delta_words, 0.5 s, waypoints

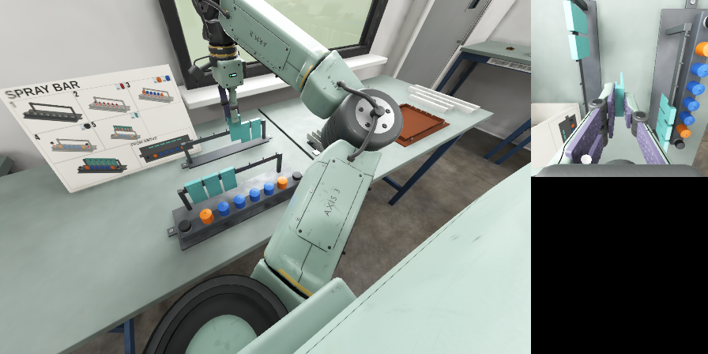R -94 264 479, 0 100 1, 49 1 -87, 11. Base. Camera 452, 0 74 67, 100 0 0

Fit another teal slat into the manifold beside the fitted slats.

R right 24 up 13 near 110 tipnear 1 close 11 B500500500
